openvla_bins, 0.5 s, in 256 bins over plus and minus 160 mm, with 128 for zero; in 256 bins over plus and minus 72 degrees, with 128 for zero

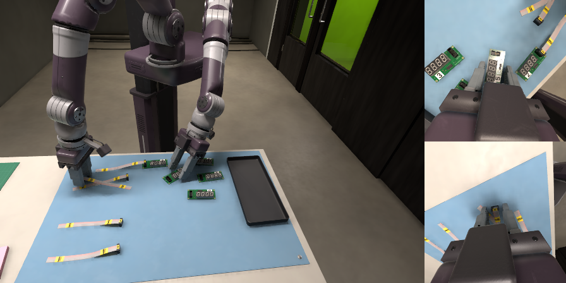R -375 102 724, -15 79 60, 10 -59 80, 33. L -104 89 773, -45 87 21, -68 -48 56, 45. Camera 556, 7 -80 -59

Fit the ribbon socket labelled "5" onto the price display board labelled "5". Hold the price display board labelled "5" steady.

128 128 128 128 128 128 0 128 128 128 127 128 128 103
